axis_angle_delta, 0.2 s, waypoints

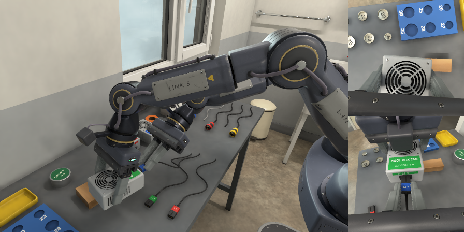R 555 401 110, 17 79 -58, 98 -21 0, 17. L 580 511 100, 7 32 -94, 97 -22 0, 75. Camera 265 759 508, 45 -75 -48, -84 -54 6

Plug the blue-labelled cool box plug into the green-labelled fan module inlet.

right position: 0.2 0.1 0.0; rotation: 0.63 -0.37 -0.68 1.0; gripper: 0.0
left position: 0.0 -0.5 0.0; rotation: -0.94 0.21 -0.26 0.8; gripper: 5.8
